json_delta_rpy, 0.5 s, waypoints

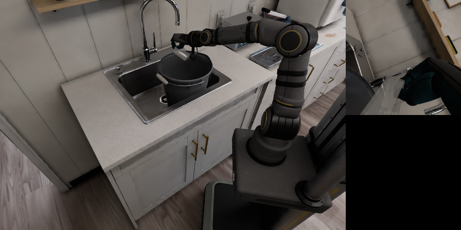R 480 -376 1102, 32 -48 -82, 85 -23 47, 0, tips 12 35 104, 17 43 105, 5 44 105. Camera 320 512 1582, 14 -68 -72, -98 -18 -2

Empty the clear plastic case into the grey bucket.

{"arm": {"position": {"x": -10.3, "y": -15.2, "z": 9.3}, "rotation": {"roll": 16.7, "pitch": -13.2, "yaw": -13.0}, "thumb": {"thumb_x": 3.9, "thumb_y": 31.0, "thumb_z": -18.0}, "index": {"index_x": -1.7, "index_y": -22.9, "index_z": -13.3}, "middle": {"middle_x": -0.6, "middle_y": -8.3, "middle_z": -4.3}}}
